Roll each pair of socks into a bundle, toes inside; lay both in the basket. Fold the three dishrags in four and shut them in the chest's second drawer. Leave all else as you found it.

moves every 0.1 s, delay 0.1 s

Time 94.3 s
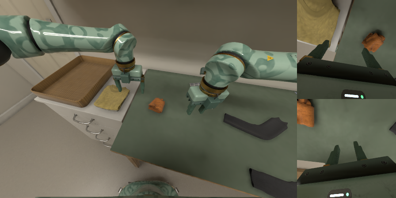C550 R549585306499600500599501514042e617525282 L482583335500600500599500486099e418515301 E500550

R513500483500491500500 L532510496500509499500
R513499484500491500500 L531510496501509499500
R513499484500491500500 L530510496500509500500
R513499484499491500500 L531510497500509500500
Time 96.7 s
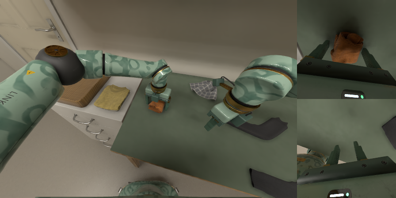C550 R561585292499600499591501542042e628526267 L512608331500600500591500459096e447531306 E500550

hold
L500501500
hold
hold
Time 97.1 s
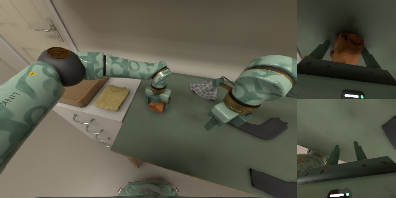C550 R561585292499600499591501542042e628526267 L512609331500600500591500459096e447532306 E500550

L500499499500499500491
L500499499500499500481
hold
hold
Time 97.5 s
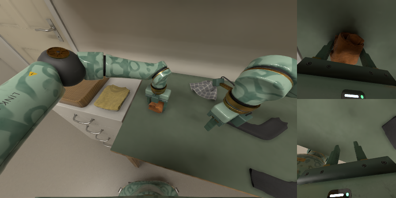C550 R561585292499600499591501542042e628526267 L512609331500600500591500460077e447532306 E500550

L499500499500500500490
hold
L500500499500500500497
hold
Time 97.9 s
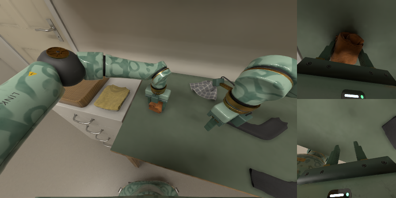C550 R561585292499600499591501542042e628526267 L512609331500600500591500460064e447532306 E500550

hold
L500499500
L500499500500500500490
L500499500500500500490
hold
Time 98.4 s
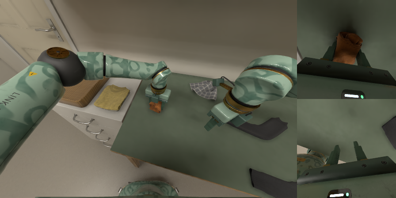C550 R561585292499600499591501542042e628526267 L512609331500600500591500460054e447532306 E500550

hold
L500500499501500500490
L500500499501500500490
L499500499500500500500
L499499500
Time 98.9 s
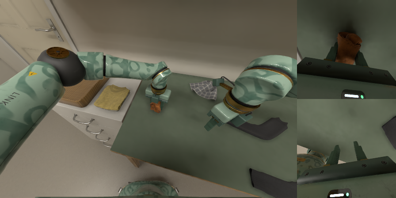C550 R561585292499600499591501542042e628526267 L512609331500600501591500460044e447532306 E500550

L500499500500500500490
L500499500500500500490
hold
hold
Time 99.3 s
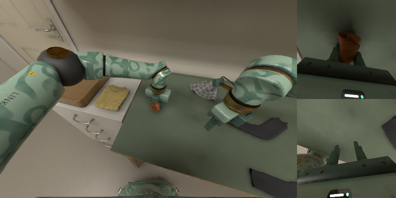C550 R561585292499600499591501542042e628526267 L512609331500600500591500459034e447532306 E500550

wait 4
L500496499
L500492499
L500490500500501500500
L500490500500501500503
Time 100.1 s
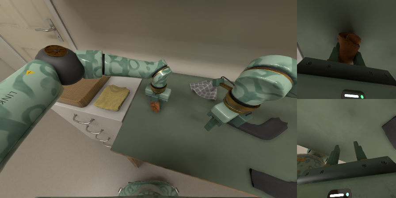C550 R561585292499600499591501542042e628526267 L512607331500600500591500459034e447531306 E500550

L498488501500500500500
L496486501500499500497
L494485501500498500500
L494485501
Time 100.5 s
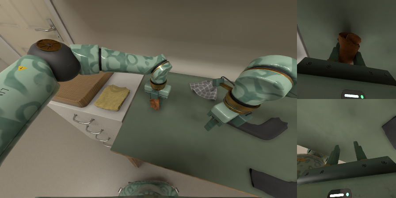C550 R561585292499600499591501542042e628526267 L511602332500600500592500460035e446528306 E500550

L494486501500499500500
L495487501500499500500
L497492500500499500500
hold
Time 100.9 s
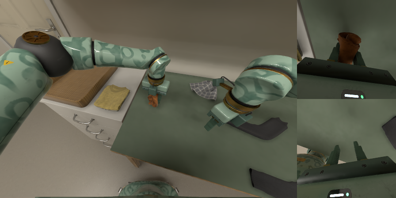C550 R561585292499600499591501542042e628526267 L509597332500600500592500461035e443524306 E500550

L499499500
hold
hold
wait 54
L489494502500497500500
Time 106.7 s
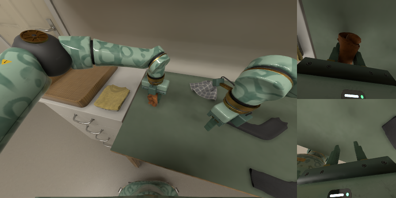C550 R561585292499600499591501542042e628526267 L509596332500600500592500462035e443524306 E500550

L477488504500494500500
L471485505500492500500
L471486505500492500500
L472486506500493500500
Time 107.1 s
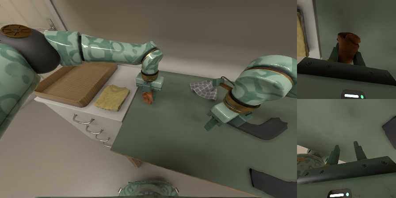C550 R561585292499600499591501542042e628526267 L501593334500600500595500469035e436521306 E500550

L472486506500493500500
L472486505500493501500
L471486505500492501500
L466490507500491500500
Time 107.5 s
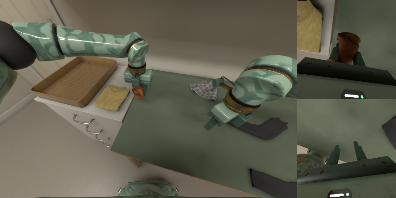C550 R561585292499600499591501542042e628526267 L489587336500600500598500479035e426517304 E500550

L461495508499491500500
L458498508499490500500
L458498509500490500500
L459498509500490501500
